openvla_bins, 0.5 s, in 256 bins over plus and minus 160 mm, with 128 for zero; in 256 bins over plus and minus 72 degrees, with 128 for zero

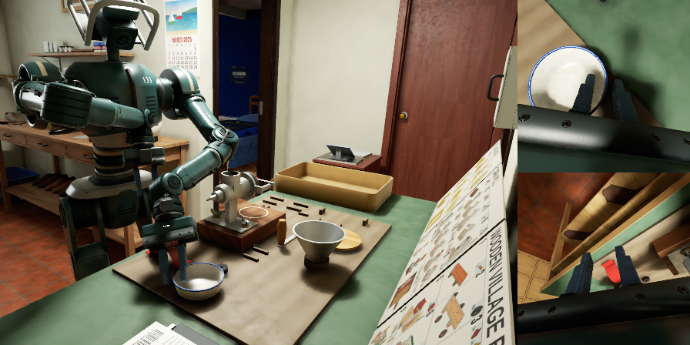R -320 52 990, 13 99 -6, 90 -9 42, 33. L -175 219 719, 20 88 -43, -98 21 -3, 26. Base. Camera 450, 3 -96 -27

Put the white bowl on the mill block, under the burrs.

128 128 128 128 128 128 76 128 128 128 128 128 128 0 128 128 128
